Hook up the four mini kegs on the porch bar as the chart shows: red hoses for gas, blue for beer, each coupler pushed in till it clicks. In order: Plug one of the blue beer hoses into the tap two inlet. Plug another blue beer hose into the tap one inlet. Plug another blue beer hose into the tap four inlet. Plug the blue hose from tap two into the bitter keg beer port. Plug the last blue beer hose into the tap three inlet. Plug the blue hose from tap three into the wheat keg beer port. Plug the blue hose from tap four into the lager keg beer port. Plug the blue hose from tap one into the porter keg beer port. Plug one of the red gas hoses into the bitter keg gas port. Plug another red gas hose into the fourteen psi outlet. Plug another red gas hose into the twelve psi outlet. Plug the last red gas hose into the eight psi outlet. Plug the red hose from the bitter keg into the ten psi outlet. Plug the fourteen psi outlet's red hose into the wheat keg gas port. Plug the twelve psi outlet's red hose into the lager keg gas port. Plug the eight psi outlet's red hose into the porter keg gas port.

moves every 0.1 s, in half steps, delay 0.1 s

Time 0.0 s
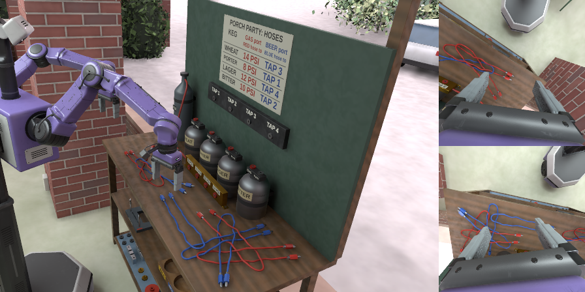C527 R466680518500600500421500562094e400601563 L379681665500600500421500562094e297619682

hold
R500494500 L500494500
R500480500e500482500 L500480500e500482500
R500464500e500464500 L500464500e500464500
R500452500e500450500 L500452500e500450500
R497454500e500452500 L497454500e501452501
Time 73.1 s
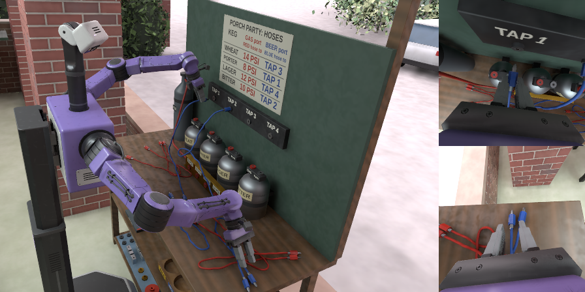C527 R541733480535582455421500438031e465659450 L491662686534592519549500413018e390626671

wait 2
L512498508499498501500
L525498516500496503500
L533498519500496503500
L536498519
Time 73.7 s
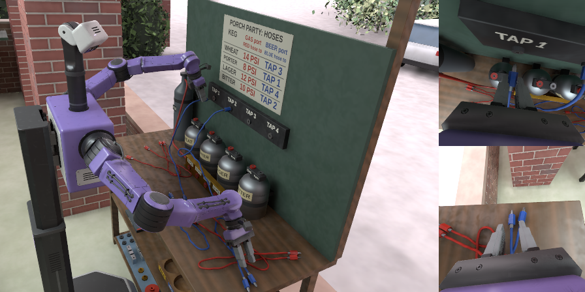C527 R541733480535582455421500438031e465659450 L493662688532593519550500413018e392626670

L534498518500498500500
L530500519
L522500513
hold
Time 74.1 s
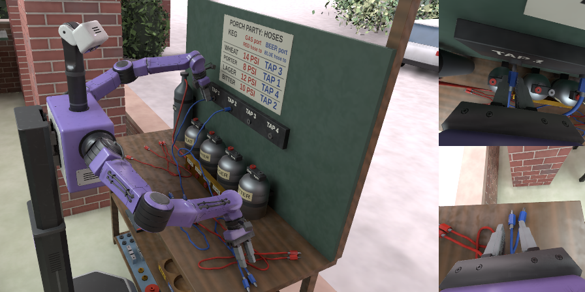C527 R541733480535582455421500438031e465659450 L498662690532593519551500414018e399627666

hold
R500500500
hold
hold
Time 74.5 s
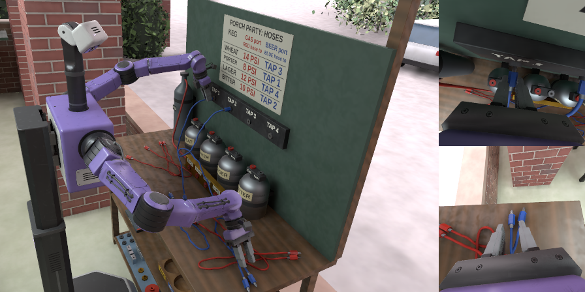C527 R541733480535582455421500438031e465659450 L499662691531593519551500414018e401627664

hold
hold
hold
hold
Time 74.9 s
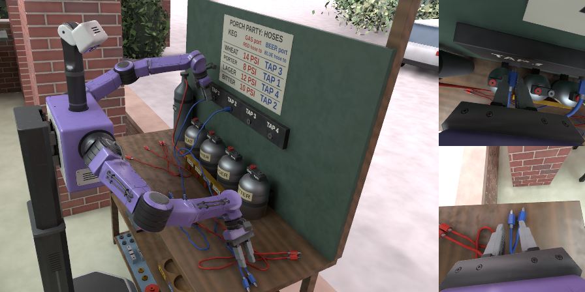C527 R541733480535582455421500438031e465659450 L499662691531593519551500414018e401627664

hold
hold
hold
hold
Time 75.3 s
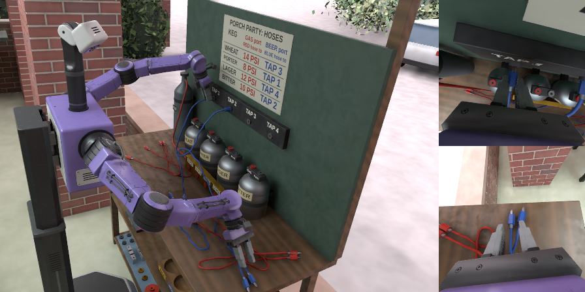C527 R541733480535582455421500438031e465659450 L499662691531593519551500414018e401627664

hold
hold
hold
R518510478508506506497
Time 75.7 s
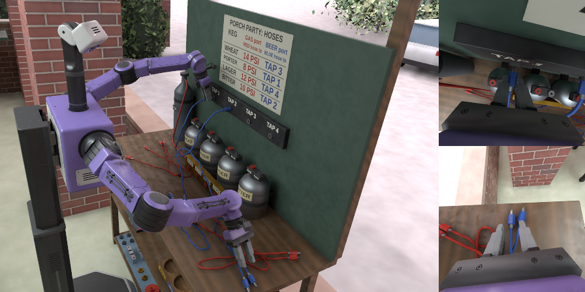C527 R541733480535582455421500438031e465659450 L499662691531593519551500414018e401627664

R534520457516512509500
R549526438523518514497
R552530432526520517496
R546532440525520516500
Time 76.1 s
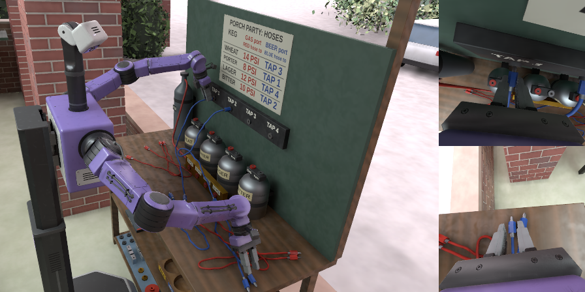C527 R546736473528587460418500443024e465659450 L499662691531593519551500414018e401627664

R535536455519516512500
R520540474
R508542491505504503516
R496532496
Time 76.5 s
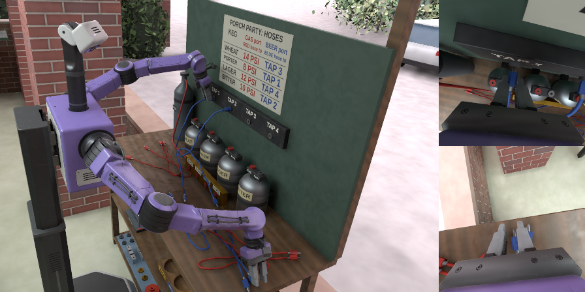C527 R551741467519592467413500450027e468662453 L499662691531593519551500414018e401627664

R488520495 L507500505500500500500
R488510495 L515500508
R492504497500500500488 L525500516499500501500
R503504503 L530500519498500504500
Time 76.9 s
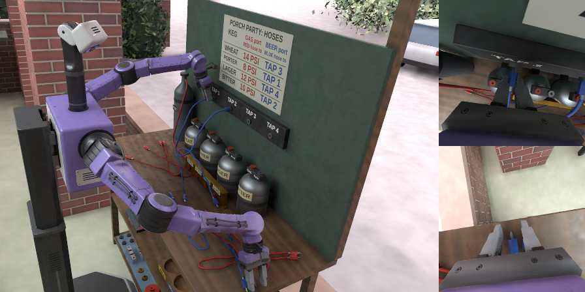C527 R549745466519592467413500450038e468663453 L499662691531593518551500414018e402627663

R509502508 L530498519498500504500
R506502522 L530502519504500499500
R496504538 L525504516508500491500
R482502549 L519506512511500485500
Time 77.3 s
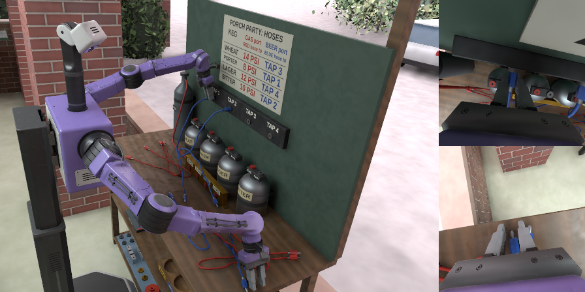C527 R549745467519592467413500450028e468663454 L501661692528595516552500414018e410628655

R479502551 L515508511511500482500
R485504540 L503506503505500490500
L492504497500500500500
L490504495497500505500
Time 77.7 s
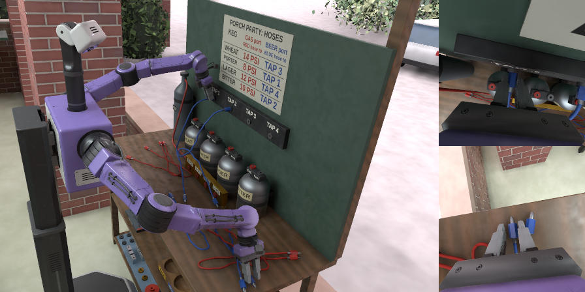C527 R546744474519592467413500450028e468663454 L501661692533592520551500414018e405628661

hold
L492504494
R499498499501500499472
R499498501 L492502494
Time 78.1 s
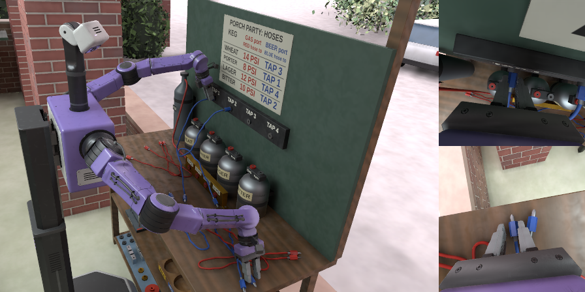C527 R546745475519592467413500450028e468663454 L501661692532593520551500414018e403627662

hold
R497498500500500500500
R497498497 L492502494
hold
hold
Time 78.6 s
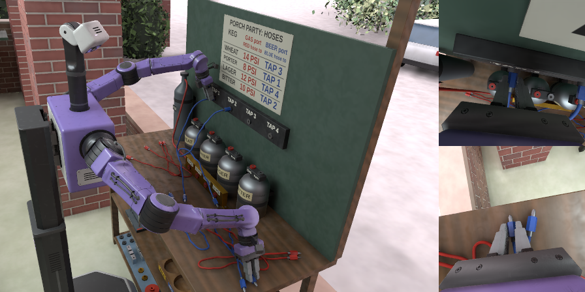C527 R546745475519592467413500450018e468663453 L501661692532593519551500414018e403627663

hold
hold
R496496498
hold
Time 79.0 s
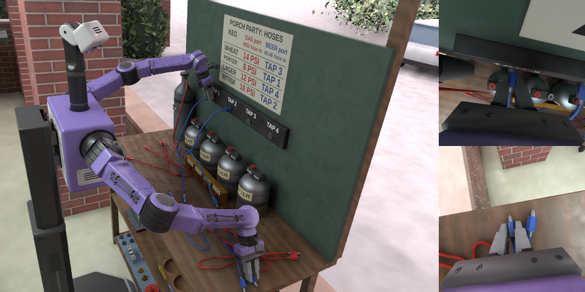C527 R546745475519592467413500450018e468663453 L501661692532593519551500414018e403627662

hold
hold
L490502495497500503513
hold
